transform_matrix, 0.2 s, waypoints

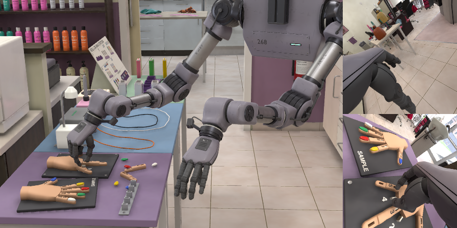R 529 -532 43, -6 -9 -99, 97 -25 -4, 10, tips 15 28 124, 22 63 125, 5 43 74, -11 40 66, -27 38 59. L 676 17 139, 14 -4 -99, -99 -11 -14, 96, tips 15 12 123, 26 -105 124, 5 -106 125, -16 -106 122, -40 -102 103. Base. Camera 1729 704 739, -78 -55 -30, -57 82 -2
right matrix: 0.250 0.966 -0.060 0.529 0.963 -0.255 -0.089 -0.532 -0.102 -0.036 -0.994 0.043; gripper: 0.010; thumb: 0.015 0.028 0.124; index: 0.022 0.063 0.125; middle: 0.005 0.043 0.074; ring: -0.011 0.040 0.066; little: -0.027 0.038 0.059
left matrix: 0.099 -0.985 0.141 0.676 -0.994 -0.106 -0.038 0.017 0.052 -0.136 -0.989 0.139; gripper: 0.096; thumb: 0.015 0.012 0.123; index: 0.026 -0.105 0.124; middle: 0.005 -0.106 0.125; ring: -0.016 -0.106 0.122; little: -0.040 -0.102 0.103
base: 0.000 0.000 0.000

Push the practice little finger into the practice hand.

right matrix: 0.253 0.966 -0.060 0.527 0.962 -0.257 -0.088 -0.530 -0.100 -0.036 -0.994 0.033; gripper: 0.011; thumb: 0.014 0.028 0.124; index: 0.022 0.065 0.126; middle: 0.005 0.043 0.073
left matrix: 0.099 -0.985 0.140 0.675 -0.994 -0.106 -0.037 0.017 0.051 -0.135 -0.989 0.138
